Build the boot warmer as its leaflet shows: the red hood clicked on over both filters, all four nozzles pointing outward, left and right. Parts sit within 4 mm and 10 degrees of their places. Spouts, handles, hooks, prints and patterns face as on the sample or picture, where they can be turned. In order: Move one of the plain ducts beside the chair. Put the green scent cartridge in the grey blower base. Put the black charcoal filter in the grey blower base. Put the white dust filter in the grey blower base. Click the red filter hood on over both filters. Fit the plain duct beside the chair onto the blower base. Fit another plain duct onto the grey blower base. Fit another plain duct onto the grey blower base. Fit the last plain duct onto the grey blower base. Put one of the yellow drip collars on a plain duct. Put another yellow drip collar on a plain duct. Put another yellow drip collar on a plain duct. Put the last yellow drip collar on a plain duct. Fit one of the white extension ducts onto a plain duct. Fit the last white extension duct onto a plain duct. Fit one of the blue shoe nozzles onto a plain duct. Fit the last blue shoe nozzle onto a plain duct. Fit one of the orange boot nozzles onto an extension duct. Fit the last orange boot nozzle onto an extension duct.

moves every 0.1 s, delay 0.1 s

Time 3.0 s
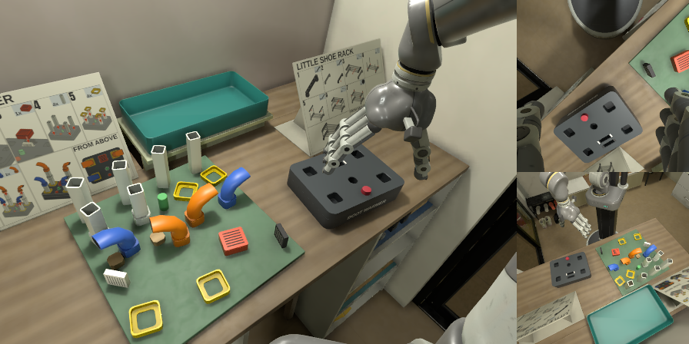C543 R565602372500600500401500516152t500408676i530590678m500590678r470590678e556491283

hold
Ri500503499r500503499
Ri500513494r500513494
Ri500520490r500520490
Ri500528483r500528483
Ri500522485r500522485
Ri500512491r500512491
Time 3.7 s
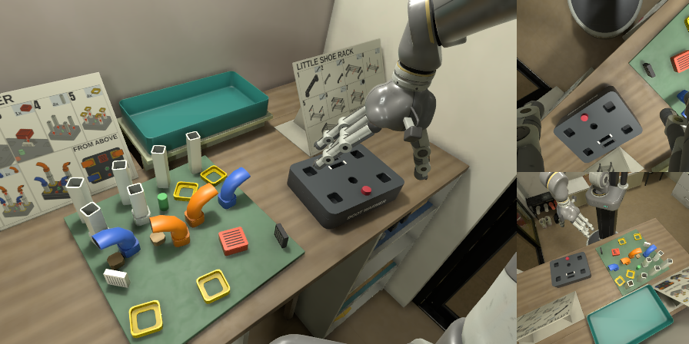C543 R565602373500600500401500516152t500407676i530618663m500590678r470618663e556491283

Ri500506495r500506495
Ri500503497r500503497
Rt500501500m500499500
R500496500t500509500i500502498m500491500r500502498
R500489500t500512500m500488500
R494484502t500511499m500489499
R486482506t500509499m500490499
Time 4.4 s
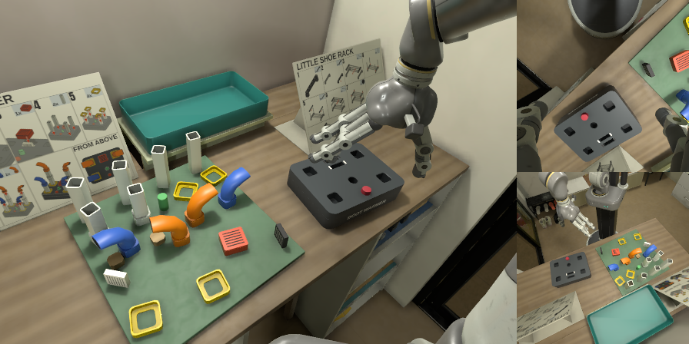C543 R565599373500600500401500516140t500417677i530622660m500580679r470622660e555491282

R474485511500499500500t500508500m500489500
R462493515t500507500m500488500
R454500518500499500500t500507500m500488500
R451505519500498500500t500507500m500488500
R450508520500497500500t500507500m500488500
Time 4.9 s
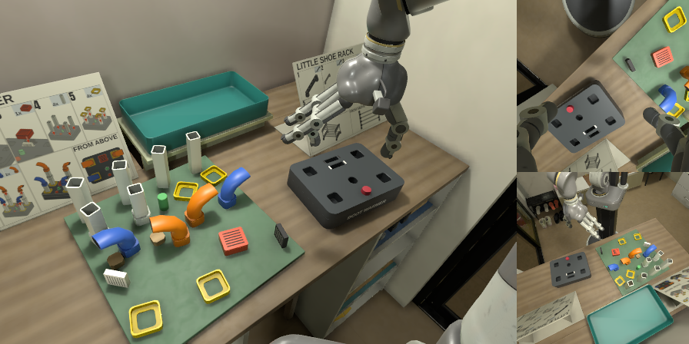C543 R546594379500600500401500514112t500428676i530622660m500563678r470622660e554492288

R450509520t500508500m500488500
R450510520500498501500t500509500m500488500
R450512519501497501500t500509500m500488500
R451513519t500510499m500488500
R451512519501498500500t500510500m500488500
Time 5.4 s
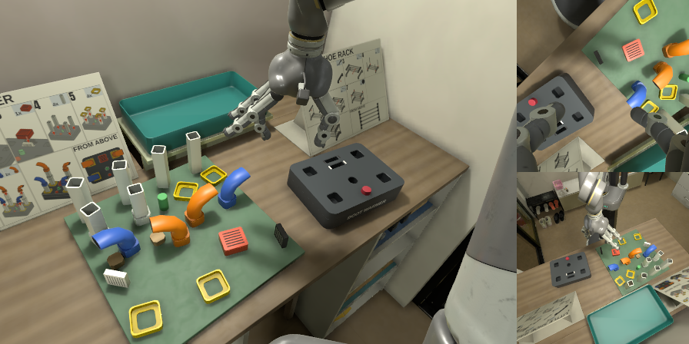C543 R515601390500600500400500510080t500440676i530622660m500543678r470622660e550498305

R451513519500497500500t500510500m500489500
R451514519500497501500t500509500m500495500
R451514519501497501500t500511500m500496500
R452514519t500512500
R452515519501498501500t500512500
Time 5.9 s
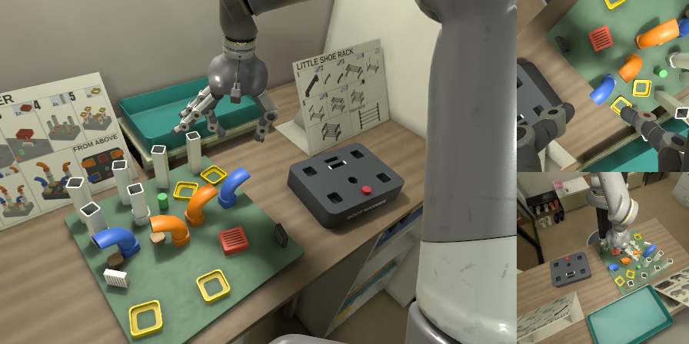C543 R487608400501600499400501505055t500454676i530622660m500533678r470622660e540509323

R452516520501497501500t500508500
R452516520t500509498i500501499m500485496r500501499
R453517519501498500500t500504500i500503497m500499500r500503497
R454519518t500508499i500502498m500491498r500502498
R456520517501498501500t500502501i500505496m500507502r500505496
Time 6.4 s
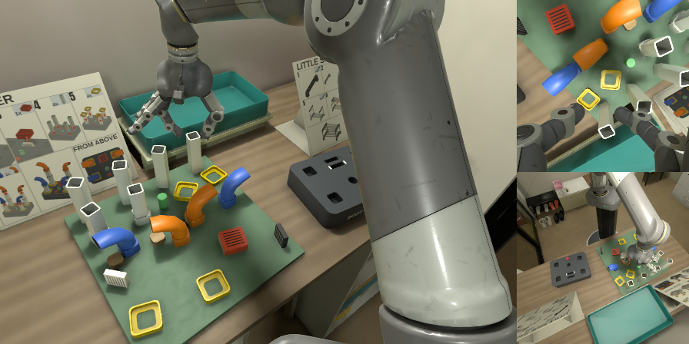C543 R463617409501600499400501501038t500464675i530621660m500526677r470621660e522527336

R463519515
R471518513i500503497r500503497
R480516509t500499500
R489515505
R496509503
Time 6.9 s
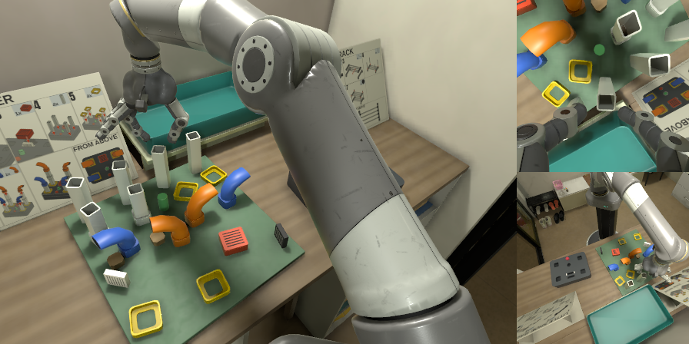C543 R446627415500600499400500500042t500466676i530624657m500531678r470624657e509544341

R499503501
hold
R500499500500499500500
hold
hold
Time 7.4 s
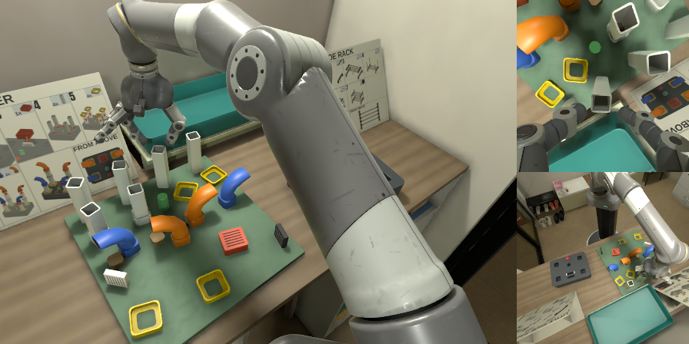C543 R445629415500600500400500499042t500466676i530624657m500531678r470624657e509544341

R501501500
R502504499
R502507499
R501512499
R500516499
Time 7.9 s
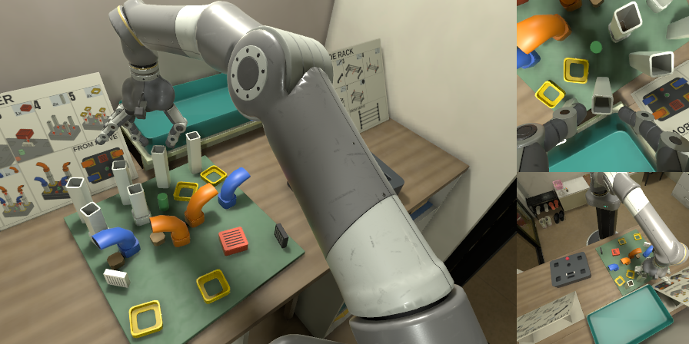C543 R446631415500600500400500499042t500466676i530624657m500531678r470624657e509545342

R500516499
R501514500
R501511500
R500508500
hold
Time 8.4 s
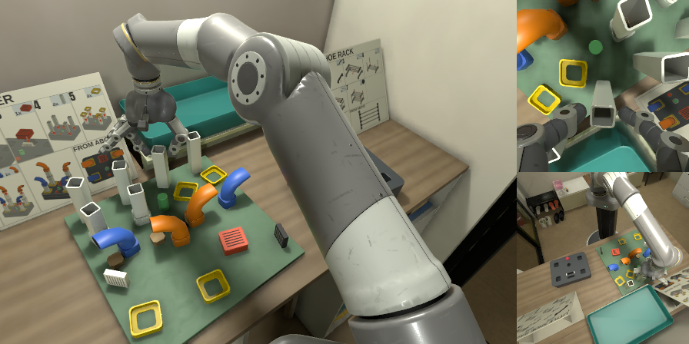C543 R446639415500600500400500499042t500466676i530624657m500531678r470624657e509547343

hold
hold
hold
Rt500504500m500496500
Rt500511500m500495500
Rt500505500m500495500
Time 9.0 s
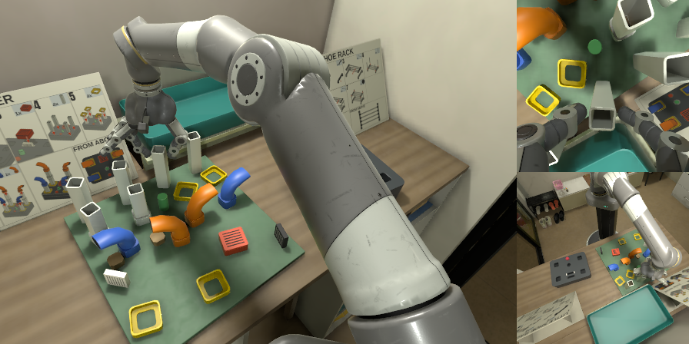C543 R446639415500600500400500499034t500471676i530624657m500528678r470624657e509547343

Rt500505500m500495500
Rt500500499m500495500
Rt500504499m500496499
Rt500510497i500495505m500488495r500495505
Rt500516495i500493506m500480492r500493506
Rt500516494i500493506m500478491r500493506
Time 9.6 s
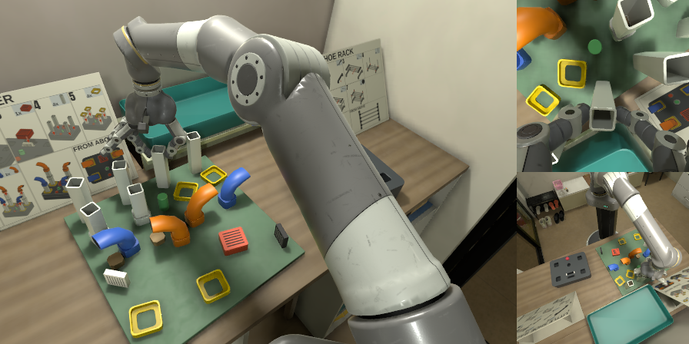C543 R446639415500600500400500499028t500473676i530621660m500524678r470621660e509547343

R500500499t500516495i500492506m500478492r500492506
Ri500492506r500492506
Ri500492506r500492506
Ri500492505r500492505
R500498500i500492505r500492505
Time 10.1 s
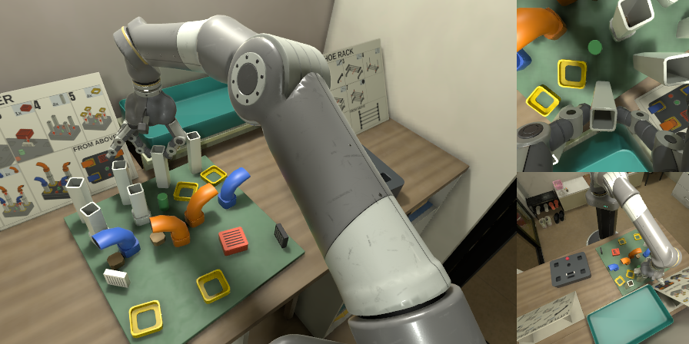C543 R446639415500600500400500499027t500474675i530610669m500524678r470610669e509547343

R500490500
R500480500i500493504r500493504
R500471500
R500465500
R500458500i500497501m500477491r500497501
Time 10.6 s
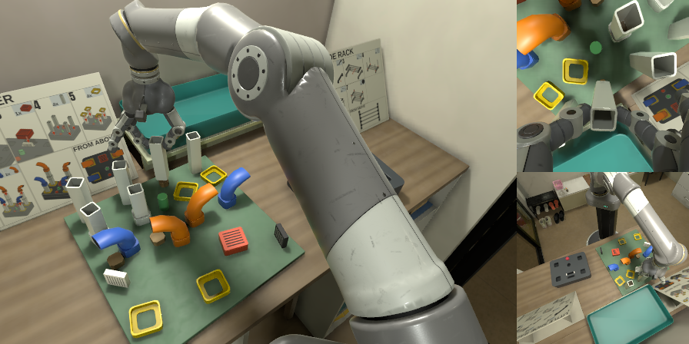C543 R445627415500600500400500499027t500474675i530600674m500525678r470600674e509543341

R500452499
R501448500i500497501r500497501
R502448501i500496501r500496501
R510452503
R521457507
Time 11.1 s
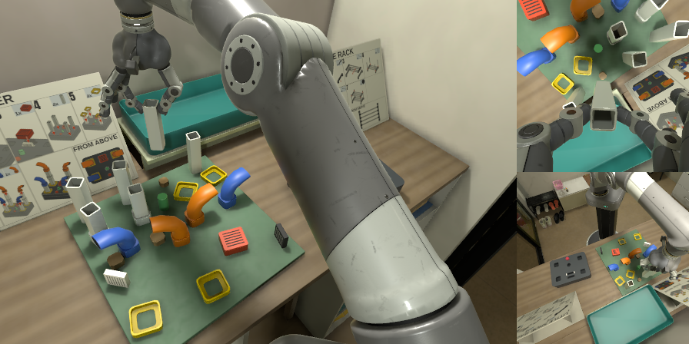C543 R447600415500600500400500499027t500474675i530595676m500525678r470595676e508539338

R535474513
R545493518
R548508519
R548515518
R546520517e531495508
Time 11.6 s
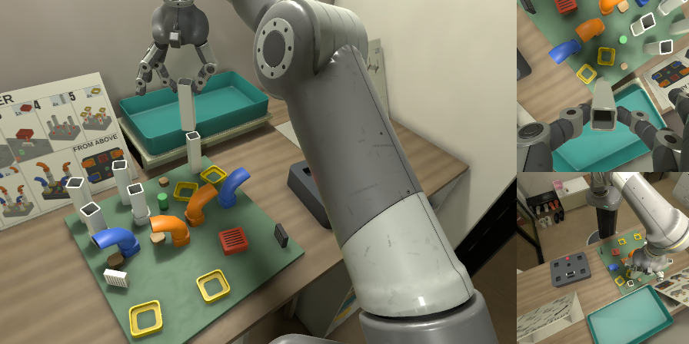C543 R470597425500600500400500499027t500474675i530594676m500525678r470594676e520534340

R544523517500500500500
R544526517
R543526516
R542527516500500500500
R542528516
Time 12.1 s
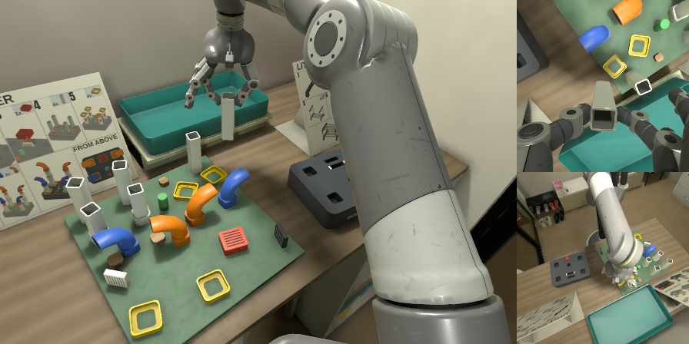C543 R493611435500600499400500499027t500474675i530594676m500525678r470594676e533536346

R541530516
R540531515
R536532514
R531532512
R521531509
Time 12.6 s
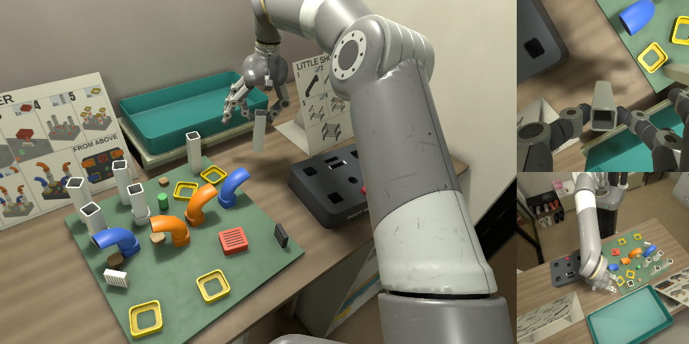C543 R514628444500600499400500499027t500474675i530594676m500525678r470594676e543544351

R512529504
R505522502
R501516501
R500510500
R500508499
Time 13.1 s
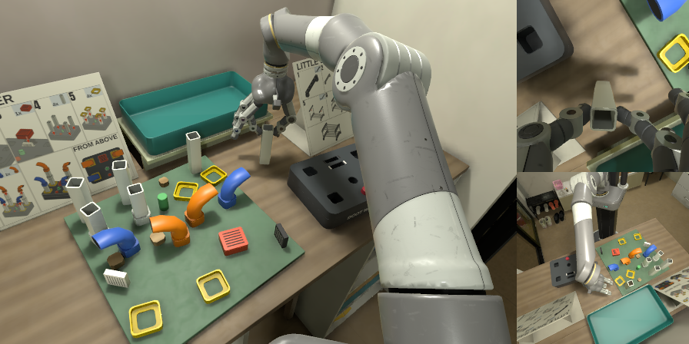C543 R517640446500600499400500499027t500474675i530594676m500525678r470594676e544549354

R500506499500500501500
R500504500
R500503500
R500502500
R500502500
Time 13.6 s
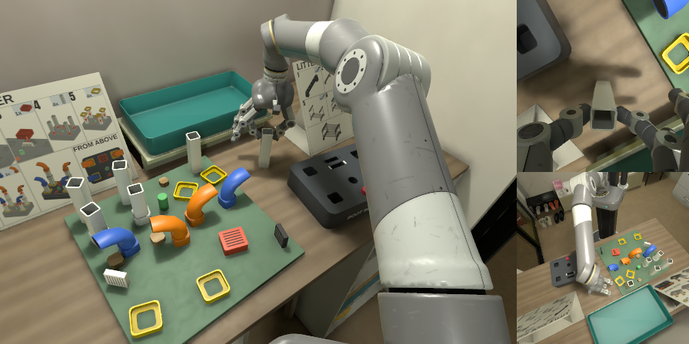C543 R517642445499600499400499499027t500474675i530594676m500525678r470594676e545550354

hold
R500502500
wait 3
R500503500501500500500
hold
hold
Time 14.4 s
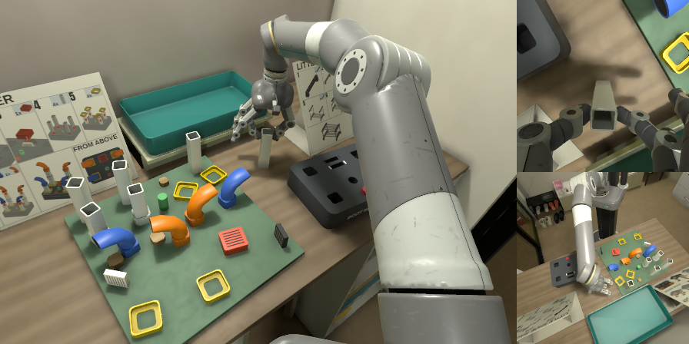C543 R517642445499600500400499499027t500474675i530594676m500524678r470594676e545549354

hold
R500501499t500508498m500488497
R500500499t500500501m500499500
Rt500498500m500501500
Rt500497500m500502500
Rt500496499m500503499
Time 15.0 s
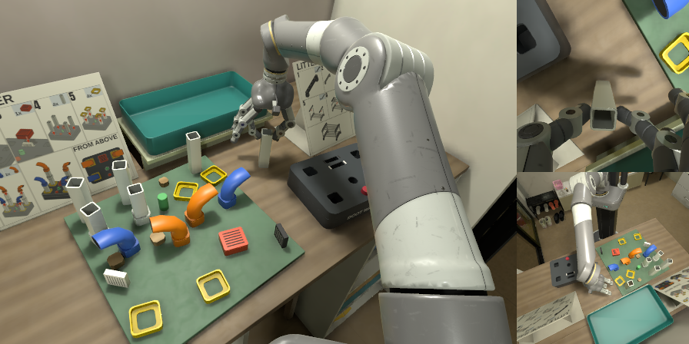C543 R517642445499600500400499499031t500472676i530594676m500526678r470594676e545549354

R500499500t500492500i500509496m500508500r500509496
R501492500i500519490m500507500r500519490
R501484500
R500475500i500516489r500516489
R498467499i500513490r500513490
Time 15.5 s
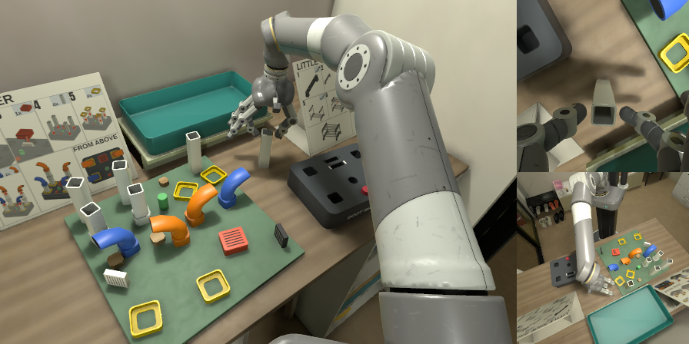C543 R517638445499600500400499499045t500465676i530611667m500534678r470611667e545546352

R490463493500504500500t500499500i500511492r500511492
R480464485500508500500
R470474478500513500500i500503497r500503497
R464485474499517499500i500501499r500501499
R464494474499518500500
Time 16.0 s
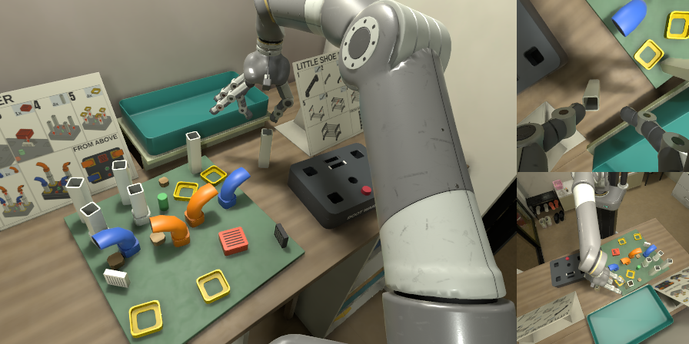C543 R505620436499600501402499518047t500464676i530624658m500534678r470624658e540533345

R467498475499519500500
R469500476499519500500
R470501478500518500500
R470502479500519500500e490491491
R472502479499519500500
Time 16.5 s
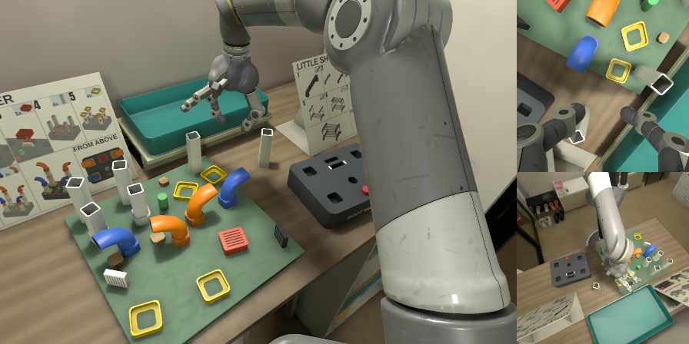C543 R488621423500600501415500552047t500464676i530625657m500534678r470625657e533526338

R473503479499518500500
R471504479500518500500
R470504478500519500500
R471505478500519500500
R470507477500519501500
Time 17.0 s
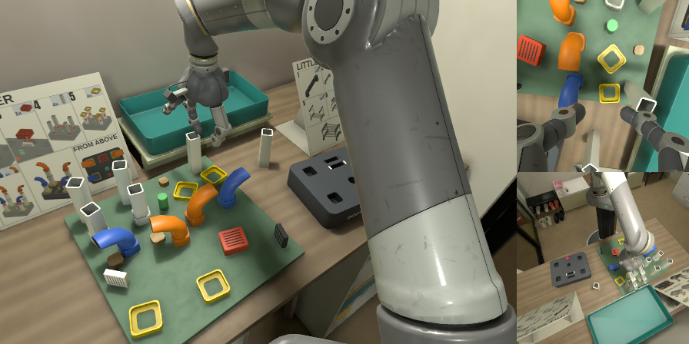C543 R474622411500600500436500577047t500464676i530625657m500534678r470625657e525522333

R468509477500519501500
R465512475500518500500
R464518473500517500500
R467526476500515500500
R474534481500511500500
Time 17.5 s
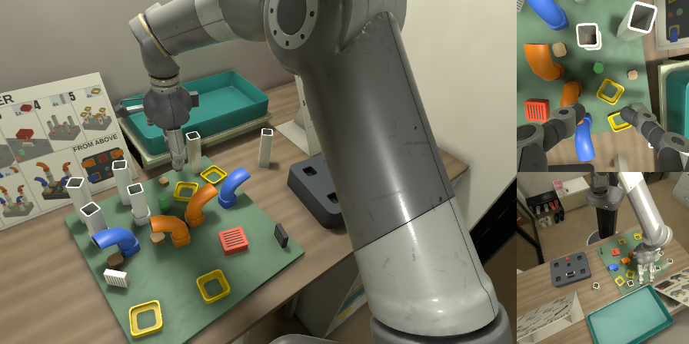C543 R456630397500600500466500594047t500464676i530625657m500534678r470625657e514523329

R485536489500506500500
R496534496
R501527499
R501519500
R500509500
